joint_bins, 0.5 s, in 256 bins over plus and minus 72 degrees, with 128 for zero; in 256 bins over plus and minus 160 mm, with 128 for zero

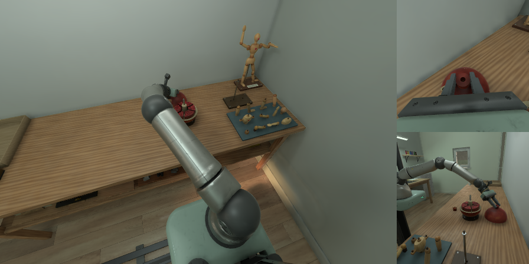R joints -25 69 -30 61 -38 28 90, 842 3 99, 62 -52 -59, -64 -77 0, 32. Torso joints 483. Camera 3 126 736, 57 -20 -79, -33 -94 0

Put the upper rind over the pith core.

129 108 131 145 123 112 112 0 128
